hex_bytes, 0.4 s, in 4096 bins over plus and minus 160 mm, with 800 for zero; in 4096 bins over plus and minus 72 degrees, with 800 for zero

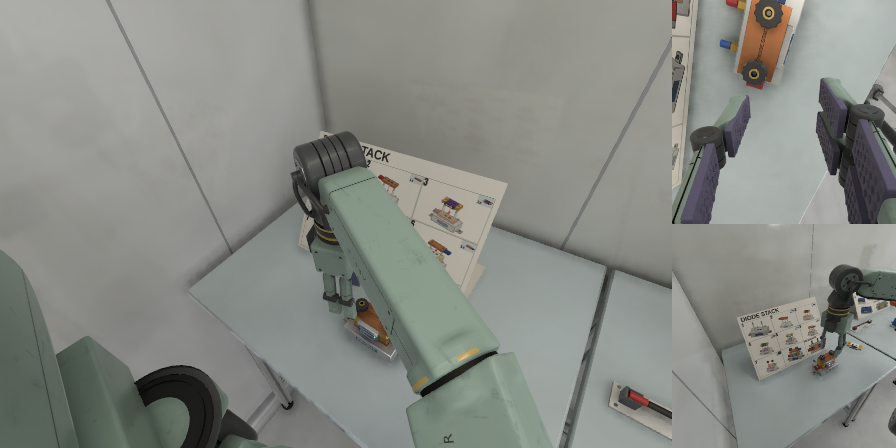R -29 448 318, 1 100 0, -38 1 -93, 50. Base. Camera 612, -8 67 73, 99 11 0

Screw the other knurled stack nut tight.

76F9DA721800800800954800800800
